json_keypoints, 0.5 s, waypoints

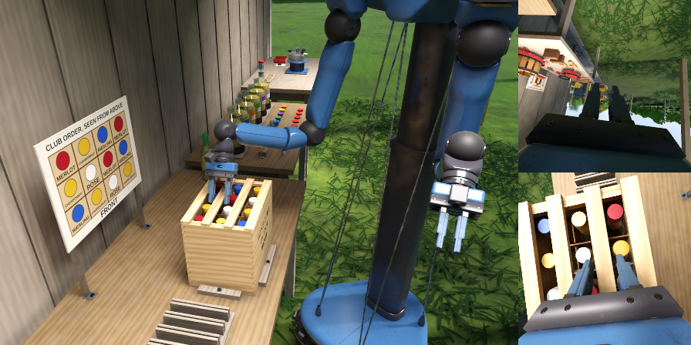R 548 -280 262, 38 30 -88, 63 -78 0, 42. L 444 391 433, 71 34 -62, -43 90 -1, 20. Base. Camera 1102 624 922, -55 -69 -47, -78 63 -2
{"right": {"points": [502.9, -316.5, 367.3, 528.5, -256.1, 262.1, 567.6, -304.6, 262.2]}, "left": {"points": [358.8, 350.6, 508.2, 434.8, 409.1, 433.3, 452.2, 373.0, 433.5]}, "base": [0.0, 0.0, 0.000]}

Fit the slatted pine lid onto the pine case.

{"right": {"points": [466.9, -315.9, 437.9, 489.5, -239.7, 337.3, 546.0, -310.2, 337.1]}, "left": {"points": [358.6, 350.5, 508.3, 434.6, 408.9, 433.5, 452.0, 372.8, 433.7]}, "base": [0.0, -0.1, 0.000]}
